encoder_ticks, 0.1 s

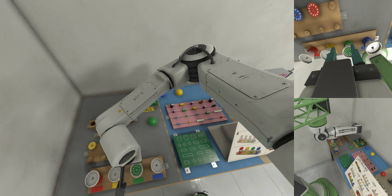R joints 29 81 -113 120 -109 75 -61, 609 166 109, 0 0 -100, -41 -91 0, 47. Torso joints 539. Base. Camera 506 152 615, 53 -35 -77, -55 -83 0
2377,2971,767,3408,806,2903,1356,47,539,0,0,2048

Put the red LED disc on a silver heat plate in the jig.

2363,2973,776,3292,844,2875,1251,47,539,0,0,2048
